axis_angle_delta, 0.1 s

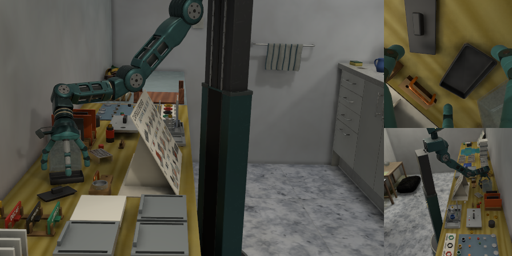R 596 169 62, 3 16 -99, -17 -97 -16, 143, tips 0 -80 153, 69 40 153, -69 40 153. Base. Camera 936 1643 620, -46 -84 -27, -88 47 3

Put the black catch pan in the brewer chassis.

position: 0.0 0.0 -0.6; rotation: -0.02 -0.02 1.00 0.2; gripper: 14.3; thumb: 0.0 0.0 -0.1; index: 0.0 0.0 0.0; middle: 0.0 0.0 0.0
base: 0.0 0.0 0.0
